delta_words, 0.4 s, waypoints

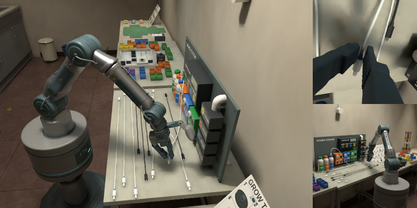R 70 791 742, 29 96 -4, 95 -29 -5, 11. Base. Camera 849, 0 56 83, 100 -1 0

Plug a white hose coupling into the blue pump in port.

R left 20 up 23 away 72 tipnear 4 ccw 25 tipleft 3 close 11 B500500500
